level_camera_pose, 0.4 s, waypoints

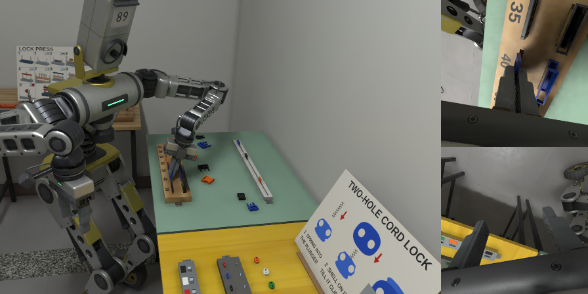R -296 568 706, 0 100 -1, -76 0 65, 70. L -130 736 1221, -29 95 -12, 93 31 20, 3. Base. Camera 790, 3 45 89, 100 -7 0
R426642427500600499424500565070 L467684555471595488593531520003 B500500500

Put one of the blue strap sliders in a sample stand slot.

L468686555471595488593531520000
